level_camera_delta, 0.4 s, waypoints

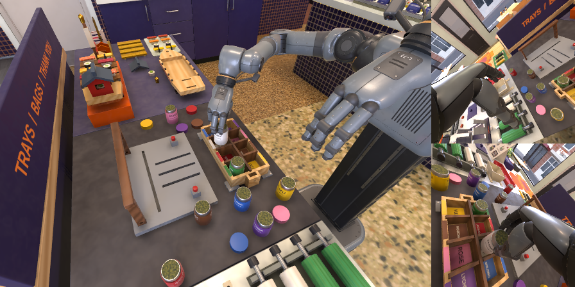R 23 492 546, -5 100 -1, -35 -2 -93, 37, tips 16 18 124, 26 72 125, 6 72 125, -14 42 57. L 215 244 267, 0 100 0, 91 0 43, 96, tips 17 13 122, 29 -106 123, 6 -107 125, -18 -107 121. Base. Camera 620, 0 73 69, 100 -1 0

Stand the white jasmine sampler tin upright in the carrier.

R499540499500500500485t503528493i499487497m500485495r500500500 L500500500 B500500500
